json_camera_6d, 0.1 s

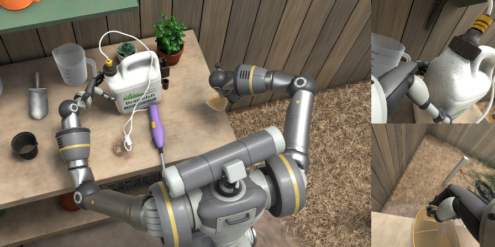R 172 -113 1821, -25 25 94, 96 16 21, 0, tips 12 33 104, 20 41 105, 5 44 104, -8 34 54, -18 33 49. L -278 -144 1676, 87 -5 48, 30 84 -45, 81, tips 13 22 97, 17 -103 95, 3 -100 99, -11 -99 97, -23 -92 83. Camera 1556, 6 -49 -87
{"right": {"position": [0.172, -0.113, 1.821], "rotation": [0.099, -0.955, 0.279, 0.964, 0.162, 0.213], "gripper": 0.000, "thumb": [0.012, 0.033, 0.104], "index": [0.020, 0.041, 0.105], "middle": [0.005, 0.044, 0.104], "ring": [-0.008, 0.034, 0.054], "little": [-0.018, 0.033, 0.049]}, "left": {"position": [-0.278, -0.144, 1.676], "rotation": [0.383, -0.540, -0.749, 0.297, 0.840, -0.454], "gripper": 0.081, "thumb": [0.013, 0.022, 0.097], "index": [0.017, -0.103, 0.095], "middle": [0.003, -0.100, 0.099], "ring": [-0.011, -0.099, 0.097], "little": [-0.023, -0.092, 0.083]}}

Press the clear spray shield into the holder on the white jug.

{"right": {"position": [0.168, -0.123, 1.801], "rotation": [0.099, -0.955, 0.279, 0.963, 0.162, 0.213], "gripper": 0.000, "thumb": [0.022, 0.077, 0.070], "index": [0.013, 0.020, 0.092], "middle": [0.003, 0.022, 0.089], "ring": [-0.008, 0.034, 0.053], "little": [-0.017, 0.033, 0.047]}, "left": {"position": [-0.278, -0.144, 1.676], "rotation": [0.383, -0.541, -0.748, 0.297, 0.839, -0.455], "gripper": 0.081, "thumb": [0.014, 0.015, 0.100], "index": [0.017, -0.099, 0.097], "middle": [0.003, -0.094, 0.101], "ring": [-0.011, -0.097, 0.098], "little": [-0.024, -0.094, 0.081]}}
